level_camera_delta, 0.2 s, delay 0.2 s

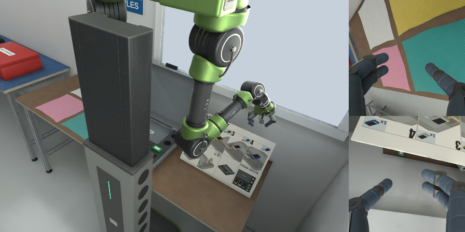R 476 663 898, 18 94 30, -95 9 30, 48, tips 0 -33 145, 12 32 147, -12 32 147. L -411 796 1236, -26 81 52, 40 59 -71, 60, tips 0 39 146, 12 -38 147, -12 -38 147. Base. Camera 982, 5 59 81, 100 -9 0

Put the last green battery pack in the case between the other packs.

R563548541499487501501t500500500i500500500m500500500 L500500500500500500499t500500500i500500500m500500500
